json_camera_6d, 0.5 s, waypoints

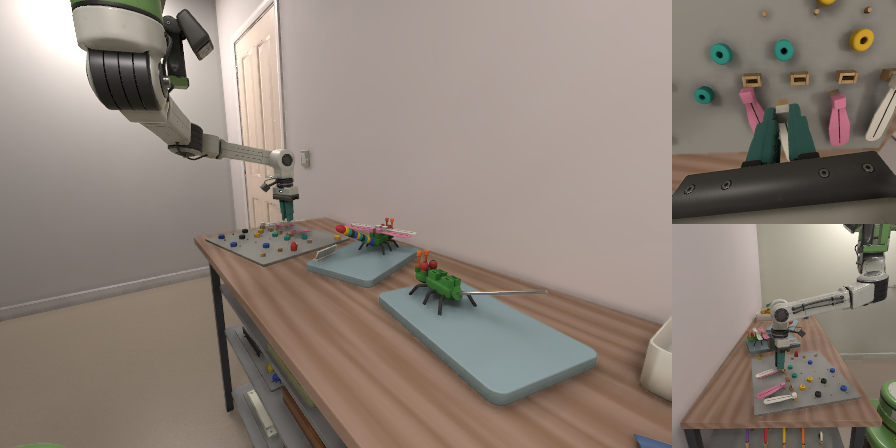R -191 -26 1204, 4 96 27, -81 -13 57, 15. Base. Camera 325, -1 -97 -23
{"arm": {"position": [-0.191, -0.026, 1.204], "rotation": [-0.581, 0.245, -0.776, -0.813, -0.127, 0.568], "gripper": 0.015}, "base": [0.000, 0.000, 0.000]}

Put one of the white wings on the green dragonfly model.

{"arm": {"position": [-0.135, -0.072, 1.113], "rotation": [-0.628, 0.251, -0.737, -0.776, -0.137, 0.615], "gripper": 0.011}, "base": [0.000, 0.000, 0.000]}
